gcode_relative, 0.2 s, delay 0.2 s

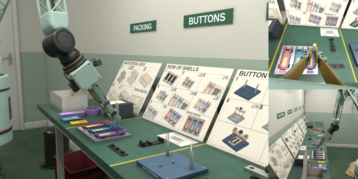R 445 -635 885, 58 -5 -81, -10 -100 -1, 11. Camera -4 -1573 1142, 49 86 -15, 87 -50 0

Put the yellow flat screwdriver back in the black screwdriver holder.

G91 G1 X-0.4 Y-0.1 Z9.9 A0.0 B0.0 C0.0 S0.0
